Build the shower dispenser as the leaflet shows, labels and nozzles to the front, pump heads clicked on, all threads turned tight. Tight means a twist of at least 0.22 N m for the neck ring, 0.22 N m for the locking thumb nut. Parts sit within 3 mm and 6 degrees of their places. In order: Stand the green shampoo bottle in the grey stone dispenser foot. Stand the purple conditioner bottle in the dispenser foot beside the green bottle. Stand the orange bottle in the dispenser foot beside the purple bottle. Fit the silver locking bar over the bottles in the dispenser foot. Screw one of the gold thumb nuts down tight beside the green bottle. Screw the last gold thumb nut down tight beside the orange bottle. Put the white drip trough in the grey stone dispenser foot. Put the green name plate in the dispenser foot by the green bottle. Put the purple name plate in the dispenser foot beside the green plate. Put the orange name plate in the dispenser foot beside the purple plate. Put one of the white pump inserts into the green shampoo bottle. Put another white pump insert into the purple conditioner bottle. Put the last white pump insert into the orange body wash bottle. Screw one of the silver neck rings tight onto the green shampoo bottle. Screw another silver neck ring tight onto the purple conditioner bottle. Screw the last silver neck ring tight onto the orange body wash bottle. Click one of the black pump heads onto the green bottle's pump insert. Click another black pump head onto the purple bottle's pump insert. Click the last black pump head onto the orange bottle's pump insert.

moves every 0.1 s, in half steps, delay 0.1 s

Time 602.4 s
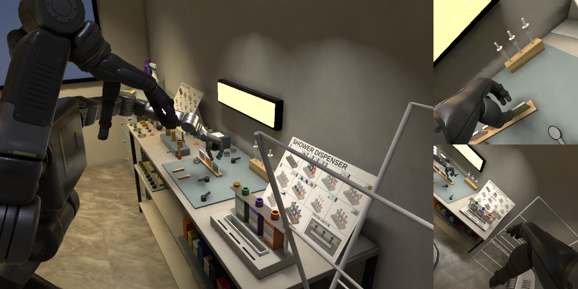C522 R463548389500600500583500555096t515488623i521606624m504606625r487607622l472604602e425565339 L493661606504600502410504456017t515469624i524437625m506437625r490460566l479461560e394590598

L499498497
L499502497
L498516499
L500530500499502502500
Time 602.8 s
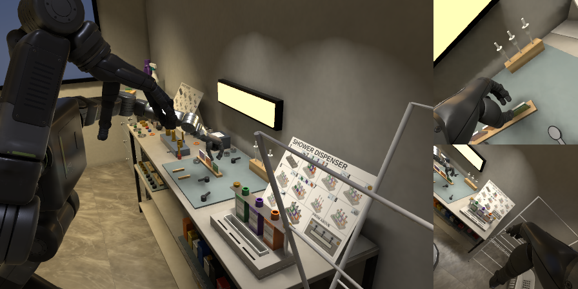C522 R463548389500600500583500555096t515488623i521606624m504606625r487607622l472604602e425565339 L493662605504600502410505456017t515469624i524437625m506437625r490460566l479461560e394591597

L500536500
L500532500
L498518499
hold
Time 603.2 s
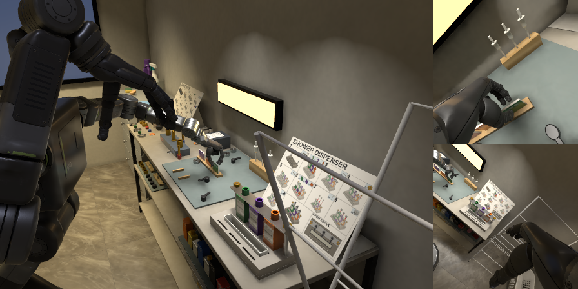C522 R463548389500600500583500555096t515488623i521606624m504606625r487607622l472604602e425565339 L493669605503600501410503457017t515469624i524437625m506437625r490460566l479461560e396593596

hold
Lt500497500i500502500m500502500
L500498500t500495500i500505500m500504500
Lm500504500
Lt500496500i500505500m500504500
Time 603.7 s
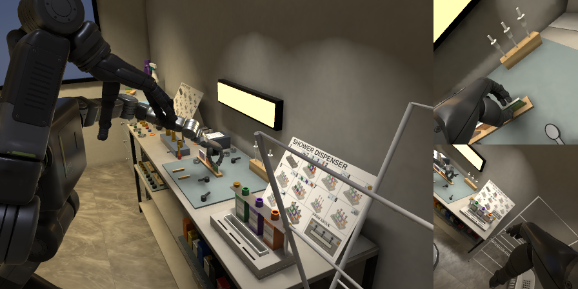C522 R463548389500600500583500555096t515488623i521606624m504606625r487607622l472604602e425565339 L493669606503600501410504457009t515465624i524441625m506440625r490460566l479461560e396593596

Lt500496500i500505500m500504500
Lt500496500i500505500m500504500
Lt500496500i500506500m500504500
Lt500501500i500500499m500505500
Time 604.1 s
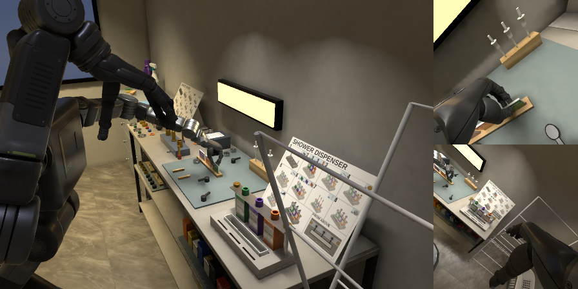C522 R463548389500600500583500555096t515488623i521606624m504606625r487607622l472604602e425565339 L493669605503600501410504457003t515463625i524445626m506445625r490460566l479461560e396593596

Lt500496499i499502499m500501500
Lt501491497i499504499m500501499r500500498l500500499
Lt501486495i499506498m500502497r500500497l500500497
Lm500504497r500500497
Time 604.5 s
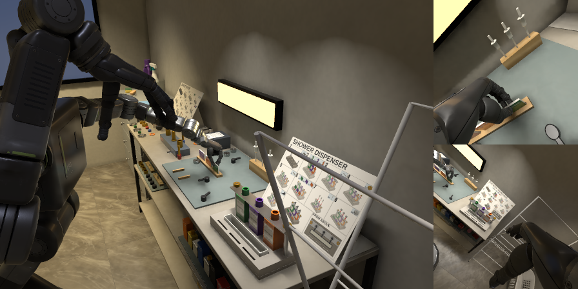C522 R463548389500600500583500555096t515488623i521606624m504606625r487607622l472604602e425565339 L493669605503600501410504457001t515461624i524446626m506445625r490460564l479461558e396593596

L498496499t501488496i498507497m500506497r500500497l501500497
L498482499r500500497
L500468500r500500497l501499498
L501462498m499505498r500500497l500500498
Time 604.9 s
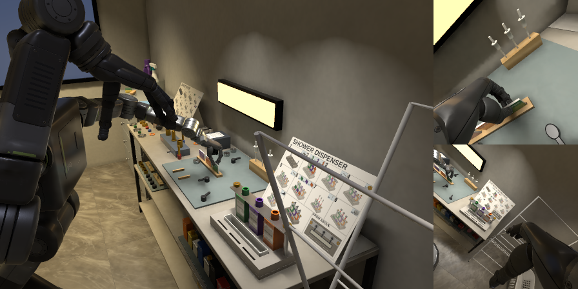C522 R463548389500600500583500555096t515488623i521606624m504606625r487607622l472604602e425565339 L493666606503600501410504457001t515461624i523446626m507445625r490460561l479460555e395592597

L499466497
L498478499r500499497l500500498
hold
hold
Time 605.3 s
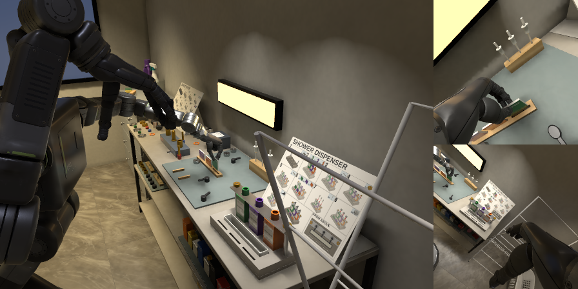C522 R463548389500600500583500555096t515488623i521606624m504606625r487607622l472604602e425565339 L493661605503600502410504457001t515461624i523446626m506445625r491459557l479460552e394591597

Lr499499499l500499499
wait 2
L501498498r500498499l500499499
L501498496
hold
L499498497
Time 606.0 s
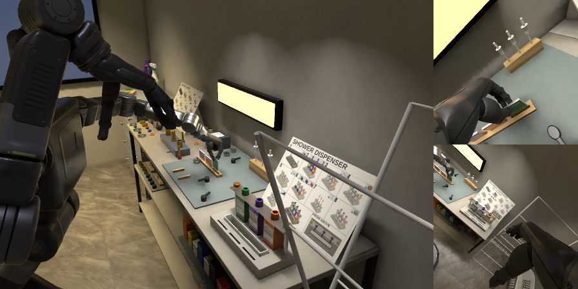C522 R463548389500600500583500555096t515488623i521606624m504606625r487607622l472604602e425565339 L493661605503600501410504457001t515461624i523446626m506445625r490457556l478458551e394591597

hold
hold
L495490474
L492482445
L489474418500498500500
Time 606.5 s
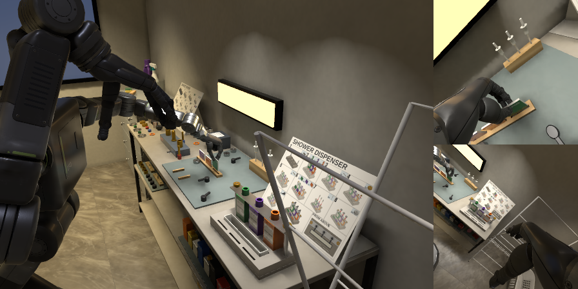C522 R463548389500600500583500555096t515488623i521606624m504606625r487607622l472604602e425565339 L493660601503600501410504457001t515461624i523446626m506445625r490457556l478458551e393590598

L487470402
L486470393e509490499
L488470390498498499500e519494495
L492474391
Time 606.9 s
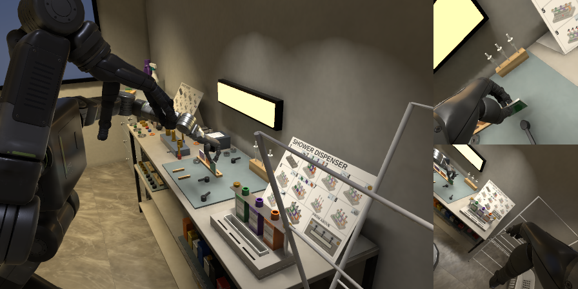C522 R463548389500600500583500555096t515488623i521606624m504606625r487607622l472604602e425565339 L490655581504600502410504456001t515461624i523446626m506445625r490457556l478458551e395589597

L492476389499498502500
L493480392
L496482391499498502500
L501488390e565512468
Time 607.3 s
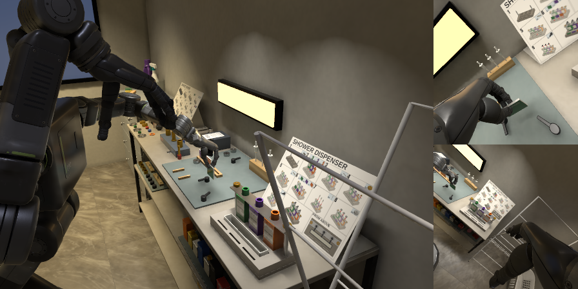C522 R463548389500600500583500555096t515488623i521606624m504606625r487607622l472604602e425565339 L488650557504600501411504454001t515461624i523446626m506445625r490457556l478458551e404592593

L503492389500498500500e572512460
L508496387e579516447
L511502390500498500500e577520440
L517508393e577520432
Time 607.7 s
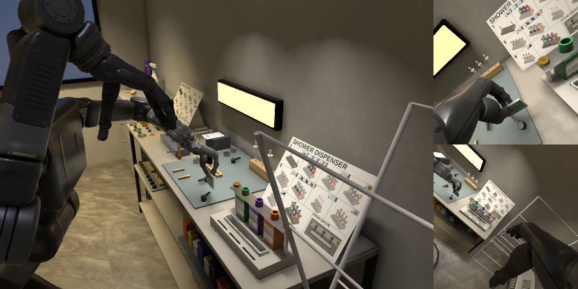C522 R463548389500600500583500555096t515488623i521606624m504606625r487607622l472604602e425565339 L490649533504600501412504453001t515461624i523446626m506445625r490457556l478458551e420595583

L522516395
L524520396497498501500
L526524396
L527524399500498500500e556522408
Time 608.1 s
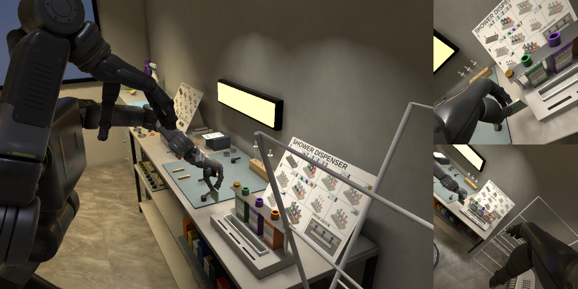C522 R463548388500600500583500555096t515488623i521606624m504606625r487607622l472604602e425565339 L495653510503600500412503452001t515461624i523446626m506445625r490457556l478458551e435601566

L528524403501498498500e549516410
L521524425
L513524451
L504516478
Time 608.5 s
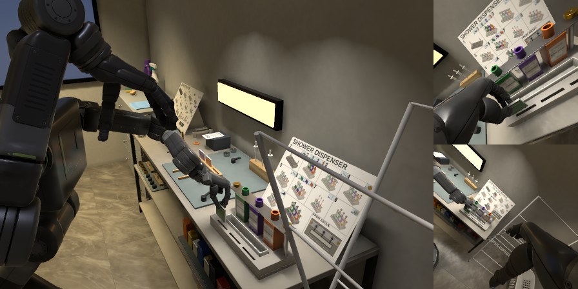C522 R463548388500600500583500555096t515488623i521606624m504606625r487607622l472604602e425565339 L500658492503600501413503451001t515461624i523446626m506445625r490457556l478458551e442605550

hold
hold
hold
hold
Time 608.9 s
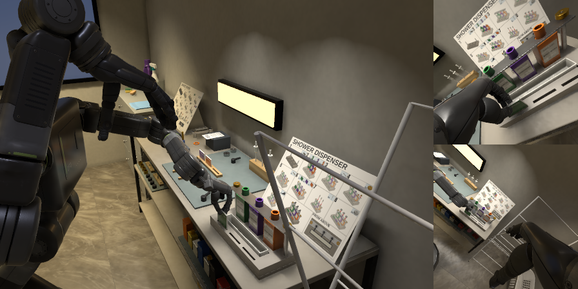C522 R463548389500600500583500555096t515488623i521606624m504606625r487607622l472604602e426565340 L501660490504600501413503451001t515461624i523446626m506445625r490457556l478458551e442605549

hold
hold
L497498503
hold
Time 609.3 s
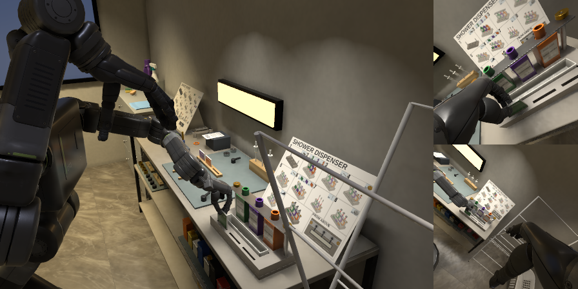C522 R463548388500600500583500555096t515488623i521606624m504606625r487607622l472604602e425565339 L501660490504600501413503451001t515461624i523446626m506445625r490457556l478458551e442605549

L499498504
hold
hold
L499500504
L499504504
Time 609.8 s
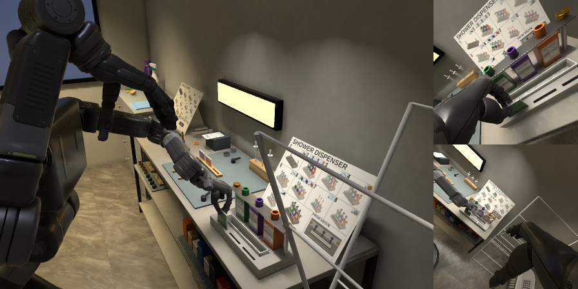C522 R463548388500600500583500555096t515488623i521606624m504606625r487607622l472604602e425565339 L501660490504600501413503451001t515461624i523446626m506445625r490457556l478458551e442606549

L499510504
L497510501
L497506501
hold
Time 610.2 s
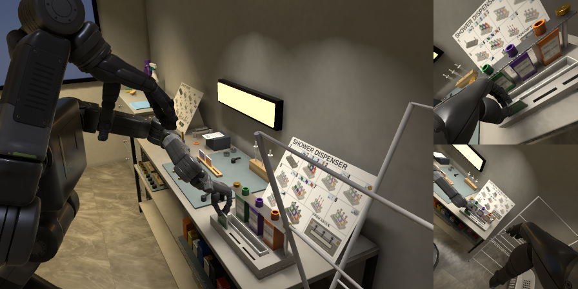C522 R463548388500600500583500555096t515488623i521606624m504606625r487607622l472604602e425565339 L501662491504600501413504451001t515461624i523446626m506445625r490457556l478458551e442607549

hold
hold
L497510501503498499500
L497520501504498495500
L497526501506498496500
